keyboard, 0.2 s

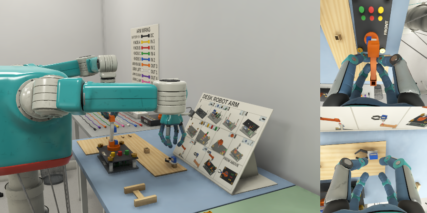R 47 354 1106, 5 100 -6, -38 -3 -92, 35, tips 0 -24 123, 24 0 123, 0 24 124, -24 0 123. L -208 268 1202, 0 100 4, -34 4 -94, 14, tips 0 13 122, 14 0 122, 0 -14 122, -14 0 122. Base. Camera 450, 0 19 98, 100 1 0

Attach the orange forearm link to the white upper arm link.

R> x1 L> f4 x14
